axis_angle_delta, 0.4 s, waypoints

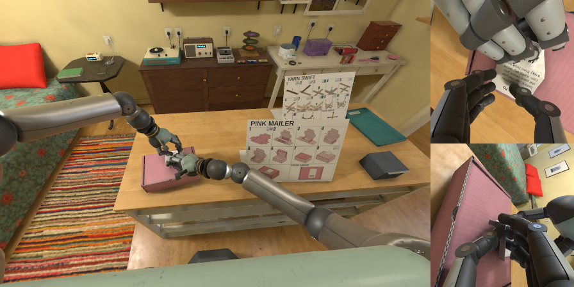R 522 146 935, 45 79 -42, 49 18 86, 0, tips 0 -5 144, 23 3 146, 0 8 146, -23 3 146. L 597 151 925, 5 -35 -93, -42 84 -34, 21, tips 0 20 145, 23 -18 146, 0 -18 147, -23 -18 146. Base. Head -5 50. Camera 130 -6 1530, 63 -5 -77, -8 -100 0

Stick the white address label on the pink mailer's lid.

right position: 0.0 0.0 0.0; rotation: -0.13 -0.75 0.64 0.1; thumb: 0.0 1.1 -0.5; index: 0.0 0.0 0.0; middle: 0.0 -1.7 -0.9; ring: 0.0 -0.3 -0.1
left position: -0.1 0.2 -0.9; rotation: -0.31 -0.86 -0.41 0.2; gripper: 2.1; thumb: 0.0 0.1 0.0; index: 0.0 0.1 0.0; middle: 0.0 0.0 0.0; ring: 0.0 0.0 0.0
base: 0.0 0.0 0.0
